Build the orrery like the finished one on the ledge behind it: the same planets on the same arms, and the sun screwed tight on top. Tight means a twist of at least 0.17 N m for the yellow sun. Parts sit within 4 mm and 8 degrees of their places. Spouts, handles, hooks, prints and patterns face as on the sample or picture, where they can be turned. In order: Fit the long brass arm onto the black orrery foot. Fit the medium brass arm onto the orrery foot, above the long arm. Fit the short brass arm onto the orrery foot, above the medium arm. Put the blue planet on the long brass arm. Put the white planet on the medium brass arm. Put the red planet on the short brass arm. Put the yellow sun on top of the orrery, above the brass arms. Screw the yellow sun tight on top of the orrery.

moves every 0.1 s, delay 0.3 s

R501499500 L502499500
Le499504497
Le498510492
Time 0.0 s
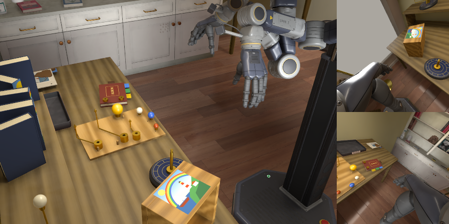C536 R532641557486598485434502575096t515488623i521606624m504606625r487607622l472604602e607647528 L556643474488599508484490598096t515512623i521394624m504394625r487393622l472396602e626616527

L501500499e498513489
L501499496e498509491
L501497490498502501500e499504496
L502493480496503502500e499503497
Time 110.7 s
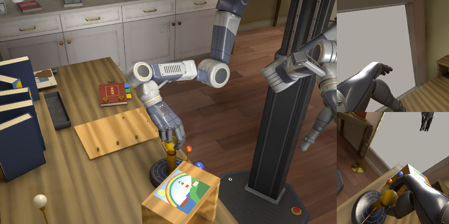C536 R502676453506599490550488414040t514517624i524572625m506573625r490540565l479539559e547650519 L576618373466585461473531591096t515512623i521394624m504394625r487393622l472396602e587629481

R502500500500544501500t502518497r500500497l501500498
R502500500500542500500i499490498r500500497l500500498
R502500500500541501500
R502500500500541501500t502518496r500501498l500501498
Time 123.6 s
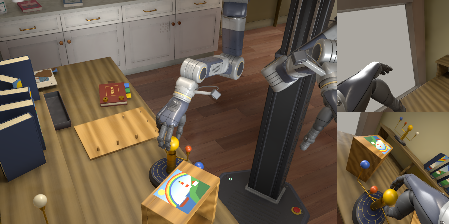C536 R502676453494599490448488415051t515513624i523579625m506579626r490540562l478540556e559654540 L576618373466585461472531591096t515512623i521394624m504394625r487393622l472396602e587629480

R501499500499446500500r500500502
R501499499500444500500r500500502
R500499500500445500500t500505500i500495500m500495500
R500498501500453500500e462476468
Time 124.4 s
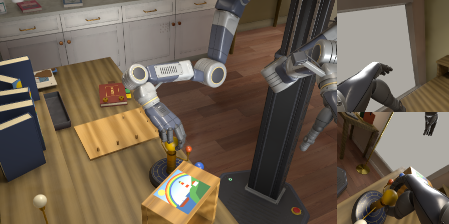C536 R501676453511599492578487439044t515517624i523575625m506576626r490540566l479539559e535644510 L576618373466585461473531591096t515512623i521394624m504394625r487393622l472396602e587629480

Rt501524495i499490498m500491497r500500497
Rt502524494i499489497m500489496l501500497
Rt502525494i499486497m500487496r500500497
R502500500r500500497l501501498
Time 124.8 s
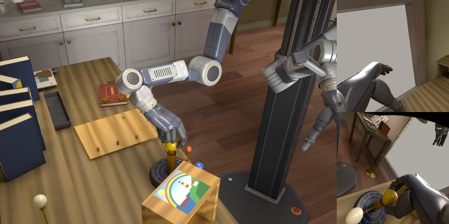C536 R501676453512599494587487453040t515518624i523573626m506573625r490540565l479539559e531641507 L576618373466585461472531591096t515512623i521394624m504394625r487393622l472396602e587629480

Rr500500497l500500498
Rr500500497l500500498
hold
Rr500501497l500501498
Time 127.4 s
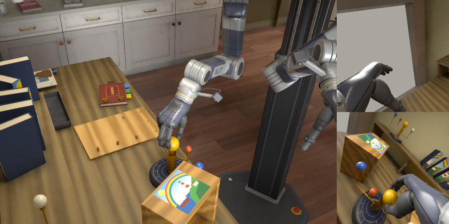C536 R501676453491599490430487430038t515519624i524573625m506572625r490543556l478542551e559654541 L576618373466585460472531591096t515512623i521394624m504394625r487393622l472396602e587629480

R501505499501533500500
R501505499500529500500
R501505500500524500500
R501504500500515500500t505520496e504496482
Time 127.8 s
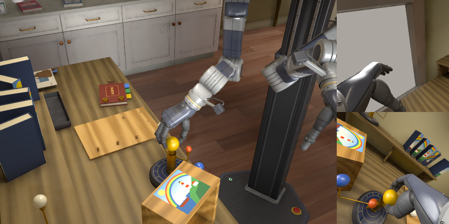C536 R502676453488599496404487476038t515519624i524572625m506572625r490543556l478542551e558654530 L576618373466585460472531591096t515512623i521394624m504394625r487393622l472396602e587629480

R500505500501507500500
hold
R500504500500500499500
hold
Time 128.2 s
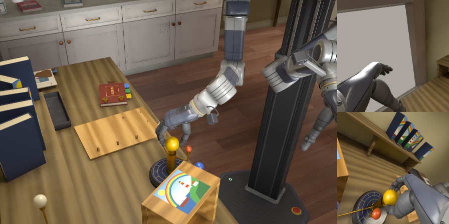C536 R502676453487599500401487505038t514519624i524573625m506573625r490543556l478542551e559652523 L576618373466585461472531591096t515512623i521394624m504394625r487393622l472396602e587629480

R501505500t505519496
R501503500t503509499i499495499m500496499
R501501500t500499500i500501500m500500501
R500500500500491500500t500498500i500501500m500502500
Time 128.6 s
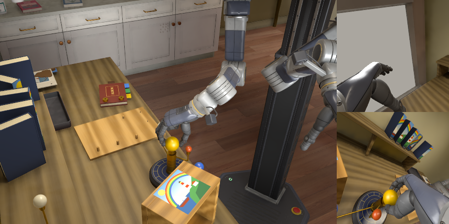C536 R502676453487599500401487506038t515519624i524572625m506572625r490543556l478542551e559652523 L576618373466585461472531591096t515512623i521394624m504394625r487393622l472396602e587629480

R500500501500477500500t500497500i500503500m500503500
R501500501500464500500t500497500i500504500m500504500
R501500502500455500500t500497500i500505500m500505500r500499502l500499502
R501499503499452500500t500498500i500503500r500499504l501498503
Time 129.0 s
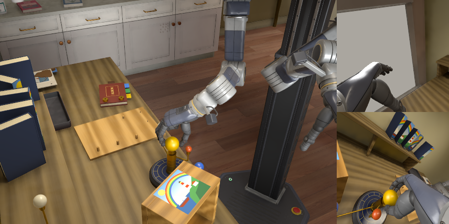C536 R501676453487599500401487500042t515517624i524574625m506574626r490543556l478542551e559652524 L576618373466585461472531591096t515512623i521394624m504394625r487393622l472396602e587629480

R500498502499455500500r501497505l501497504
R499498501499459500500t500501500r500499506l501499505
R499499501499460500500t500501500
R500499500499459500500r500501503l500500503
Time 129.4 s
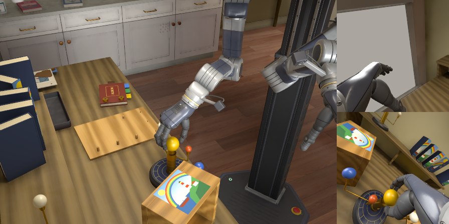C536 R502677453491599493424488436050t515514624i524579625m506579626r490541559l478540554e559654541 L576618373466585461473531591096t515512623i521394624m504394625r487393622l472396602e587629480

R500499500499459500500r500500502
R500499500499454500500l500500501
R500499500499447500500r500499501
R500498500499443500500
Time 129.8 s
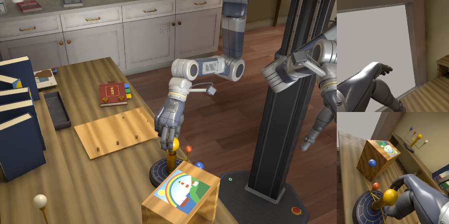C536 R502677453497599489467488406050t515514624i524579625m506580626r490541564l479539558e559654538 L576618373466585461472531591096t515512623i521394624m504394625r487393622l472396602e587629480

R500498500500442500500t500501500i500499500m500499500r500500501
R500499500500448500500t500505500i500495500m500495500
R500499501500458500500t500501500
R501499501500473501500t500499500i500495500m500494500
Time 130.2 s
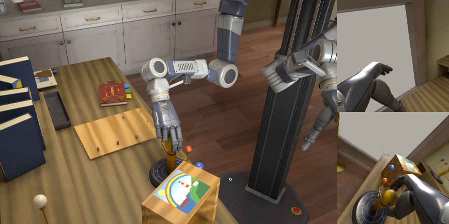C536 R502677453506599488541487410050t515515624i524579625m506580626r490540566l478539559e546650519 L576618373466585461472531591096t515512623i521394624m504394625r487393622l472396602e587629480

R501499501500488501500i500495500m500494500
Rt500504500i500498500m500498499
Rt500512499i499495499m500496498r500500498l501500499
Rt501519497i499493498m500493497r500500497l501500497
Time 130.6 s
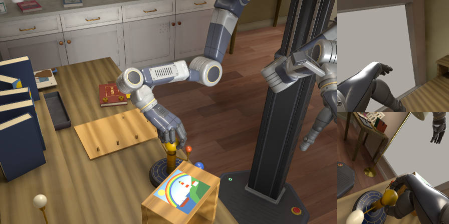C536 R501676453512599494586487451044t515516624i524575625m506574626r490540566l478539559e531642509 L576618373466585461473531591096t515512623i521394624m504394625r487393622l472396602e587629480

R501500501500506500500t501518496i499491498m500492497r500500497
R501501500500513500500t501518496i499489498m500489497r500500497l501500497e512506503
R502503501500521500500r500500497
R502504501500528500500r500500497l500500498
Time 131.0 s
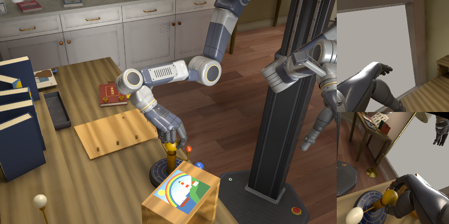C536 R501676453511599494587487453039t515519624i524573625m506573625r490540564l479539558e531641508 L576618373466585461472531591096t515512623i521394624m504394625r487393622l472396602e587629480

R501505501500531500500r500500497l500500498
R501505501500532500500
R501504501501533500500t502519496r500501497l500501498
R501504501501533500500
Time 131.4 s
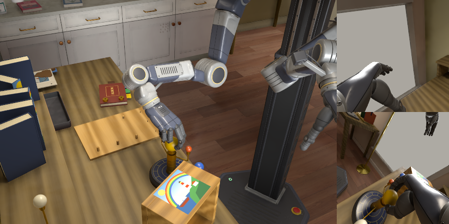C536 R501677453509599491570487430039t515519624i524572625m506573625r490540561l479539555e538646512 L576618373466585461472531591096t515512623i521394624m504394625r487393622l472396602e587629480

R501504501500532500500
R502504501500532500500
R502504501500533500500t503519496r499501499l500501499
R502505501500533500500
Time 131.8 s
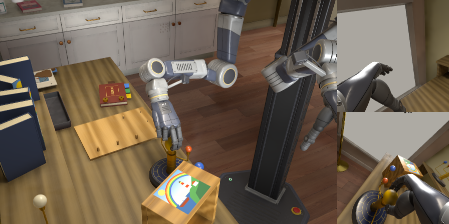C536 R501677453503599488524487404039t515519624i524572625m506572625r490541557l479540552e552652525 L576618373466585461472531591096t515512623i521394624m504394625r487393622l472396602e587629480

R502505501500532500500
R502505500500532500500r500502499
R502505500501532500500
R502504500501532499500
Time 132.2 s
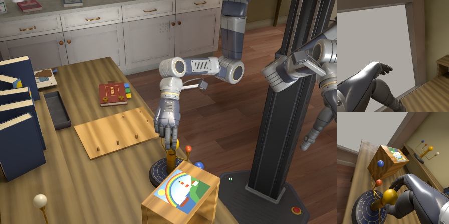C536 R501677453498599487482487403039t515519624i524572625m506572625r490541557l478541551e558654535 L576618373466585461472531591096t515512623i521394624m504394625r487393622l472396602e587629480

R501504500500527500500
R501504501500518500500
R501504501500513500500t507520497m499491498
R501504501500512500500
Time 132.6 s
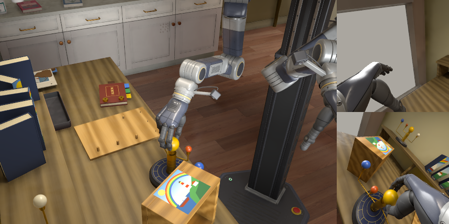C536 R502677453493599490439488422038t513519624i524572625m506572625r490543556l478541551e560654541 L576618373466585461472531591096t515512623i521394624m504394625r487393622l472396602e587629480

R501504501501512500500t510520496i498492498
R500500501500498500500t513519496m499490497
hold
Rt514519496
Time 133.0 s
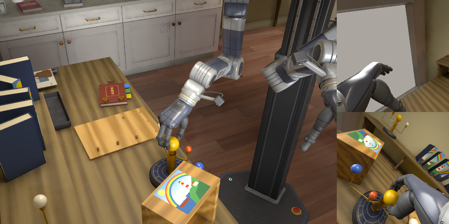C536 R502677453490599491422487438038t509519624i525571625m506573625r490543556l478541551e559654540 L576618373466585461472531591096t515512623i521394624m504394625r487393622l472396602e587629480

hold
hold
R500502501t514523495i498490498m499489497
R500504501t514525494i498489497m499488496
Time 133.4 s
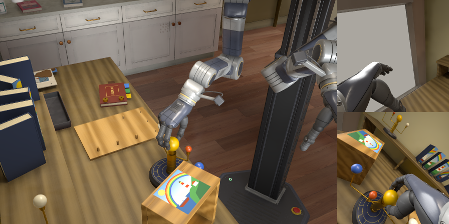C536 R502677453490599491425487435038t511519624i524571625m506572625r490543556l478541551e559654541 L576618373466585461473531591096t515512623i521394624m504394625r487393622l472396602e587629480

R500505501500505500500i497488497
R500504501500509500500t515525494
R500504501500511500500
R500504501500511499500
Rt518526494
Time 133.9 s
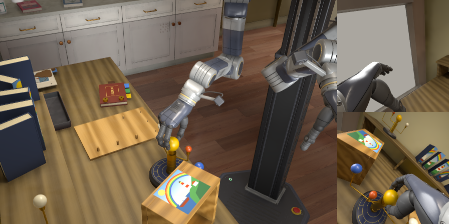C536 R502677453490599491424486436038t511519624i524571625m506572625r490543556l478541551e559654541 L576618373466585460472531591096t515512623i521394624m504394625r487393622l472396602e587629480

R499504502500504500500
hold
hold
R499502502t510513498i499494499m500494498
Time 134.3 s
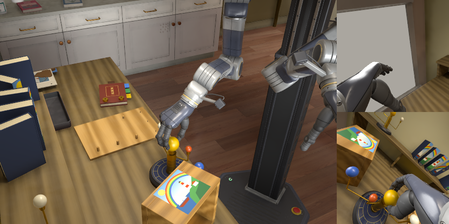C536 R502677452489599492418487444037t508519623i524571625m506572625r490543556l478541551e559654540 L576618373466585461472531591096t515512623i521394624m504394625r487393622l472396602e587629480

R499500502t500499500i500499500m500499500
Rt500498500i500501500m500501500
R500500502t501497500i499503500m500502500
Rt501497500i499504500m500504500
R501497501t503495500i499507500m500506500r500499502l500499502
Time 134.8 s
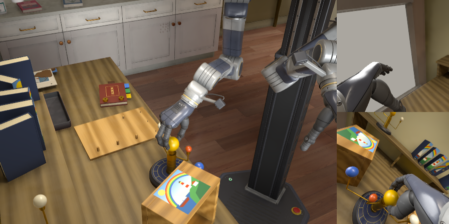C536 R502677452489599492418487445039t507518623i525571625m506573625r490543556l478541551e559654540 L576618373466585461472531591096t515512623i521394624m504394625r487393622l472396602e587629480

R501491500t504497501r500497503l501497503
R501484500t505499501r500499505l501498505
R500475501497502499500r500499503
R498468504494503498500t503501500
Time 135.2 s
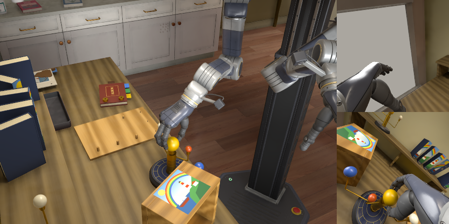C536 R501676453489599492417487446049t509514623i524577625m506578625r490542557l478541552e559654539 L576618373466585461473531591096t515512623i521394624m504394625r487393622l472396602e587629480

R492464511490504496500r500501503l500500502
R486463518487506495500r500501504
R478467527486507495500l500500502
R473473533485507495500r500500502
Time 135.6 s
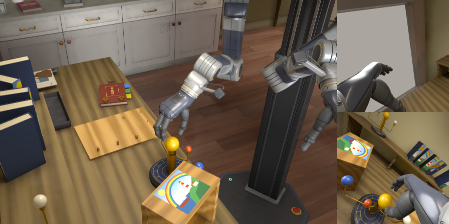C536 R501666453490599488415485449051t513513624i524579625m506580625r490541561l479539556e559654537 L576618373466585461472531591096t515512623i521394624m504394625r487393622l472396602e587629480

R474479532486507496500r500499501l500500502
R479484526488506497500
R485489518492504498500r500499501
R491493512495502499500
